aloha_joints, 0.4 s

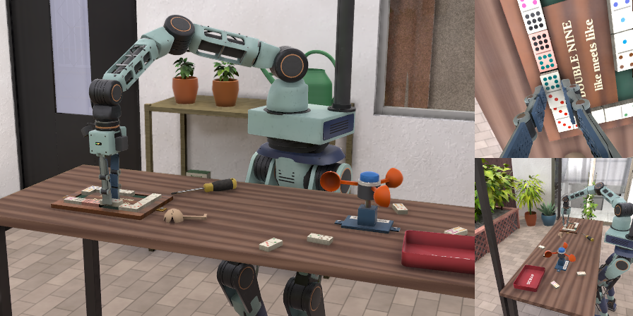R joints 44 72 54 69 -57 66 -94, 623 -181 47, -1 0 -100, -96 -27 1, 27. Torso joints 387. Base. Camera 1825 1140 590, -78 -58 -24, -60 80 0
[0.767, 1.252, 0.941, 1.213, -1.002, 1.149, -1.634, 0.19, 0.387, 0.000, 0.000, 0.000]

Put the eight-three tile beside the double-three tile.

[0.764, 1.265, 0.929, 1.213, -1.008, 1.132, -1.631, 0.00, 0.387, 0.000, 0.000, 0.000]
